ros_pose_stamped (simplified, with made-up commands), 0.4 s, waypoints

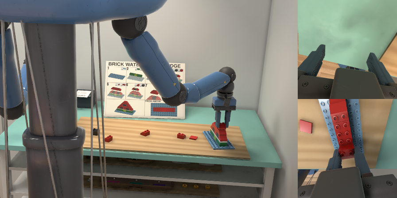R 429 -634 103, 1 -1 -100, 7 -100 1, 30. L 507 195 113, 0 0 -100, 0 -100 0, 94. Base. Camera -1262 -209 767, 95 -5 -31, -4 -100 4
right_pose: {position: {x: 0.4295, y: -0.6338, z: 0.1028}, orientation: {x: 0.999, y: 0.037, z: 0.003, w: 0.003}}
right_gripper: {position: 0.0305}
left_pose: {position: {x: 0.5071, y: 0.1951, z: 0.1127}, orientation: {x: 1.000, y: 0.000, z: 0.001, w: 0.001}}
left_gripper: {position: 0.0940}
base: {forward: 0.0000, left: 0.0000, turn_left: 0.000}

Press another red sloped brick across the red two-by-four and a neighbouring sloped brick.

right_pose: {position: {x: 0.4296, y: -0.6338, z: 0.0886}, orientation: {x: 0.999, y: 0.037, z: -0.001, w: 0.000}}
right_gripper: {position: 0.0001}
left_pose: {position: {x: 0.5081, y: 0.1938, z: 0.1122}, orientation: {x: 1.000, y: 0.000, z: 0.000, w: 0.000}}
base: {forward: 0.0000, left: 0.0001, turn_left: 0.000}
